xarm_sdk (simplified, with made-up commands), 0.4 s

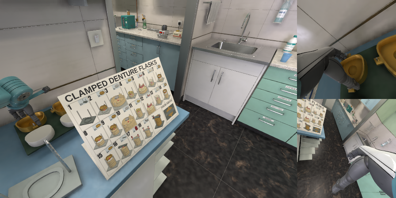R 251 -467 363, 0 0 -100, 100 1 0, 96, tips 15 -12 123, 21 106 124, 4 106 125. L 546 547 40, 0 0 -100, -29 -96 0, 87, tips 16 4 125, 23 -96 125, 6 -100 125. Base. Head 2 37. Camera 154 3 469, 80 2 -61, 3 -100 0
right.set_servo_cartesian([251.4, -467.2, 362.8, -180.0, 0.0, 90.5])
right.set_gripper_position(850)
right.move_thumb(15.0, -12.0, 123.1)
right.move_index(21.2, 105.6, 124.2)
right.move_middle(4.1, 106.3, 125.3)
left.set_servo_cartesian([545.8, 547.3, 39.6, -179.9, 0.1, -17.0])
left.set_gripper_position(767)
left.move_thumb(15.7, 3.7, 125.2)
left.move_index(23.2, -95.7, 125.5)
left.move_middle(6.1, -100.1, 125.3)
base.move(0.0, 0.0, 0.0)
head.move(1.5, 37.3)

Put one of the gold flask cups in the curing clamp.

right.set_servo_cartesian([251.1, -467.3, 362.9, -180.0, 0.0, 90.5])
left.set_servo_cartesian([544.7, 526.1, 86.1, -179.9, 0.2, -21.4])
left.set_gripper_position(637)
left.move_thumb(16.1, -25.4, 127.2)
left.move_index(22.7, -79.7, 126.9)
left.move_middle(6.4, -85.4, 125.1)
base.move(-0.1, 0.1, 0.0)
